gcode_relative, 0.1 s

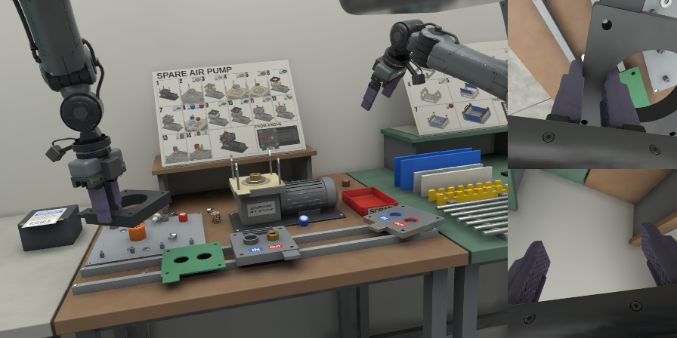R 416 -288 1135, 60 -8 -79, -17 96 -23, 94. L 352 501 1001, 3 -7 -100, 58 -81 8, 22. Base. Camera -491 621 1268, 85 -46 -24, -49 -87 -9

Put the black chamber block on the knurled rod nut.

T2 G91 G1 X-0.8 Y-21.2 Z8.5 A0.0 B0.6 C6.2 S0.8
